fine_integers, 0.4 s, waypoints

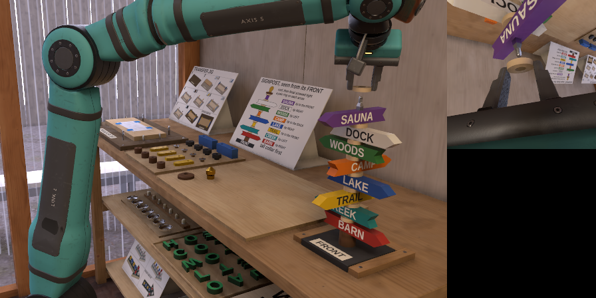R 544 -437 1183, 54 41 -74, -61 79 -1, 34. Camera -241 -982 1288, 61 75 -26, 78 -62 1
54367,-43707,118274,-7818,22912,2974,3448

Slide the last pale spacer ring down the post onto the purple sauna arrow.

54411,-43538,116390,-7788,22967,3078,2475
